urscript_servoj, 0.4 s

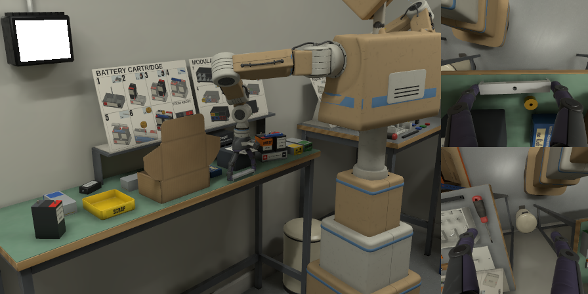R joints -44 136 27 117 -52 16 61, 341 -376 178, 0 0 -100, 0 100 0, 126, tips 0 -74 146, 0 74 147. L joints 88 62 -123 113 -58 -14 61, 286 394 18, 0 0 -100, -24 97 0, 125, tips 0 72 146, 0 -70 147. Torso joints 620. Base. Camera -1066 1302 602, 82 -49 -28, -52 -85 -2
servoj([-0.7700, 2.3734, 0.4653, 2.0462, -0.9057, 0.2763, 1.0609]) # right
rq_move(0) # right
set_thumb([0.000, -0.074, 0.146]) # right
set_index([0.000, 0.074, 0.147]) # right
servoj([1.5434, 1.0795, -2.1498, 1.9670, -1.0043, -0.2381, 1.0652]) # left
rq_move(2) # left
set_thumb([0.000, 0.072, 0.146]) # left
set_index([0.000, -0.070, 0.147]) # left
set_torso([0.620])
set_base([0.000, 0.000, 0.0000])

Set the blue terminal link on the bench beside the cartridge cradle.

servoj([-0.7694, 2.3728, 0.4652, 2.0471, -0.9058, 0.2759, 1.0612]) # right
servoj([1.5989, 1.1064, -2.1289, 2.0173, -1.0734, -0.2156, 1.0959]) # left
rq_move(0) # left
set_thumb([0.000, 0.076, 0.146]) # left
set_index([0.000, -0.074, 0.147]) # left
set_base([0.000, 0.000, -0.0002])
